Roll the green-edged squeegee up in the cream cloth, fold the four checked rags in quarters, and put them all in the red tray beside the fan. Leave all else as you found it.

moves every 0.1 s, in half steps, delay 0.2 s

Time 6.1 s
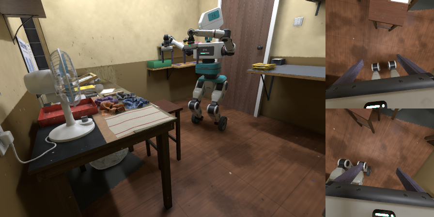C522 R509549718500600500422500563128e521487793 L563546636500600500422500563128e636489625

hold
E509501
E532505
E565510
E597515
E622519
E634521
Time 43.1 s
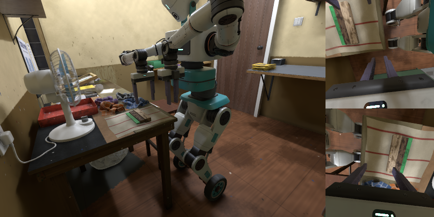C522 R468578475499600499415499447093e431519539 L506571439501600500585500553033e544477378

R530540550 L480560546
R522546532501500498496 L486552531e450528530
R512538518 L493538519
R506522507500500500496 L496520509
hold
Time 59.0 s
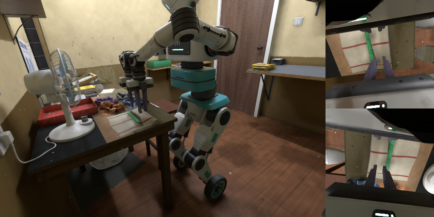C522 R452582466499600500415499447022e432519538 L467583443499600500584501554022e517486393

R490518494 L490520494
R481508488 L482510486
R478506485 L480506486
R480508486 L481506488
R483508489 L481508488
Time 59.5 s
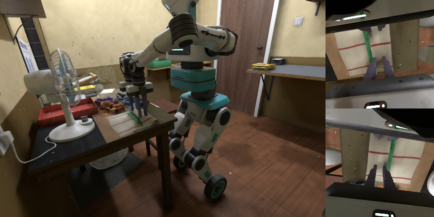C522 R450588465500600501415501447022e432522538 L465588441500600501584499554022e515491394

R483510489 L482510486
R482508486 L482512486
R477508487 L478512485
R473506485 L477512482
R476502484 L477510482
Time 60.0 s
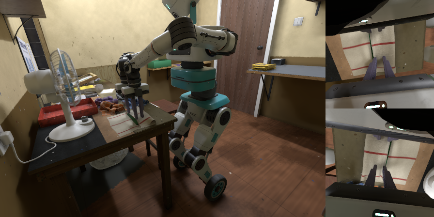C522 R445589461501600501415501447022e433522535 L460589439501600501584499554023e514493394

R478500485 L475510482e493502508
R476500484 L475512482
R473500485 L476510480
R473498487 L476508478
R466490489 L476500467
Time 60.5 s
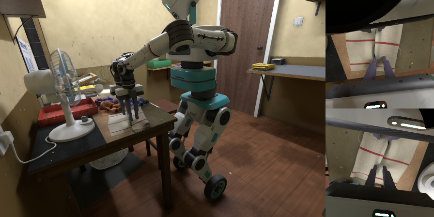C522 R439590458500600501415501447022e433522532 L454589435501600501584498553023e513494396

R456482492 L476492456
R450486491e497478490 L472490451
R446494490e500484489 L469492452
R442504488 L465504452
R445514487 L462514453
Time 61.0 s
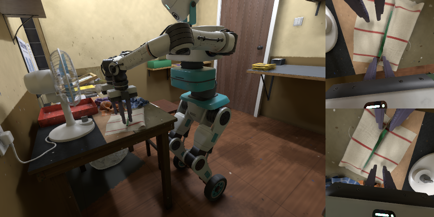C522 R427587455500600501415501447022e433519530 L447587424501600501584499554022e513496396

R455516489 L467516464
R469510492 L478510474
R482504495 L490504487
hold
hold
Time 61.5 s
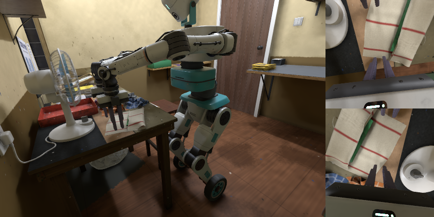C522 R416590452501600501415501447022e434519525 L439590414501600501585499553022e510502399

hold
hold
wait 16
R499500502500506500503 L496500499500494500508
R500500504500512500500 L491500496500486500500
R502502507500518500500 L487500495500478500500
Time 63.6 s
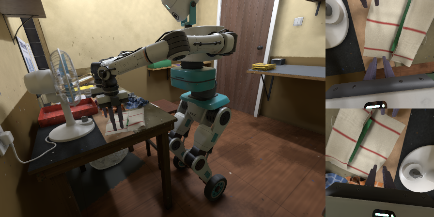C522 R415590452500600501415501447022e434519524 L439590414500600501584499553022e510502399

R501502509500524500500 L485502494500474500500
R500502511500526500500 L483502494500472500500
R501502509500524500500 L481500493500472500500
R501500509500524500500 L481500493497472501500
R501500509500524500500 L481502493497472501500
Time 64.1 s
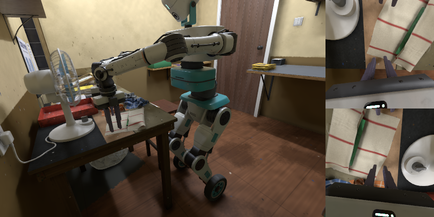C522 R416590454500600501407500463025e434519527 L436590413500600501572499570030e507504402

R501504509500522500500 L481502495500478500500
R502506507500516500500 L480504497500484500500
R500508504500508500500 L478506500500490500500
R499508504 L478508502
R499510504 L476510501
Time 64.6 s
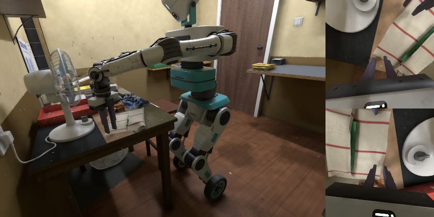C522 R416591456500600500402500483025e434521529 L430591411500600500554500584030e504507408

R500510504 L476510501
R501508503 L482508502
L489504502
R500502500
L498502499
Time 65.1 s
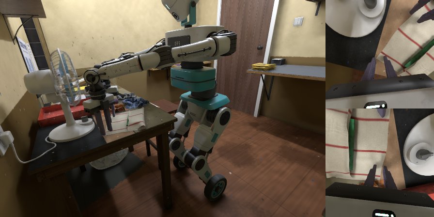C522 R416593457500600500401500484025e434522530 L425593412501600501553499585030e498513424

hold
hold
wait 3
R500498500
Re497498503 Le499504504
L498498499
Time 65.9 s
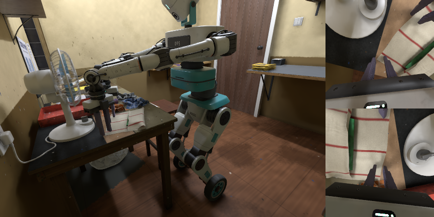C522 R416594457500600500401500483025e434522530 L424594412500600500553500585030e497515428

Re497506503 Le503496480
Le508496469
hold
Re499510502 Le505502481
Le505504481
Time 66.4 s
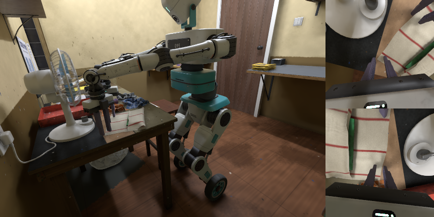C522 R416594457500600500401500483025e433523530 L424593412500600500553500585030e497515425

R500502500500500500500e497514503 Le505508476
Re495512502 Le506508474
Le506508474
R500500500 Le506508474
Le506508474
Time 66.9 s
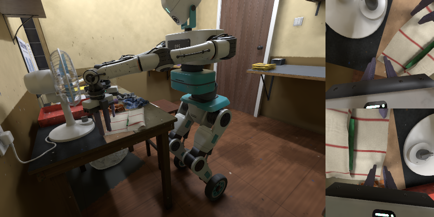C522 R416593457500600500401500483025e433525530 L424593412500600500553500585030e497515424

Le506508474
Le506508474
Le506508474
Le506508474
Le506508474
Le506508474
Le506508474
Le506508474
Le506508474
Le506508474
Le506508474
Le506508474
Le506508474
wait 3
R500504500 L500504500
R500506500 L500506500
R500508500 L500508500
R500508500 L500508500
R500508500 L500508500
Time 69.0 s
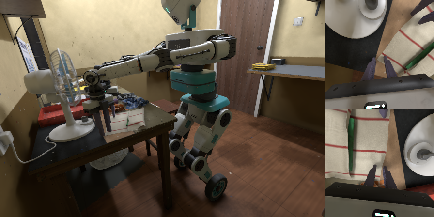C522 R416594457500600500401500484025e434526530 L424594412500600500553500585030e497516425

R500508500 L500506500
R500508500 L500506500
R500506500 L500506500
R500508500 L500506500
L500508500
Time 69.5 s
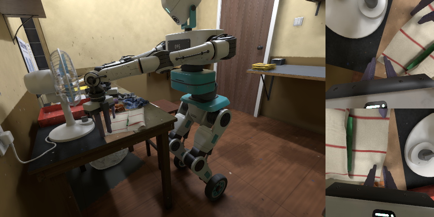C522 R416596457500600500401500483025e434527530 L424596412500600500553500585030e497518427

hold
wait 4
R500508500500500500495 L502508501500500500495
hold
L500508500500500500495
R500506500
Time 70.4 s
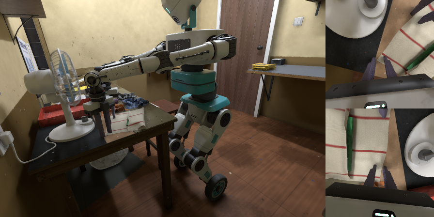C522 R416596457500600500401500483025e434527530 L424596412500600500553500585030e497518428

R500506500500500500495 L500508500500500500495
hold
R499508502502500501495 L501510498500500500495
hold
R499508502500500500497 L499508497498500499495
